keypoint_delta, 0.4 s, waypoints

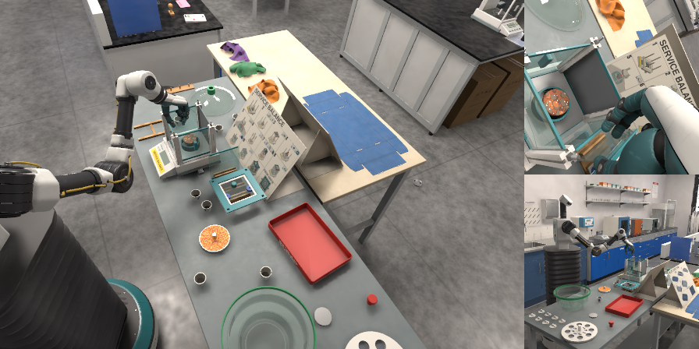R -263 841 949, 12 98 -19, 60 8 79, 28, tips 15 25 124, 23 68 126, 6 68 125, -10 40 66, -22 39 60. Base. Camera 1123, 5 76 64, 100 -6 0

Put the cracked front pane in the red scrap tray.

R455529528472512570499498537t500500500i500500499m500500500r500500499l500500500 B500500500
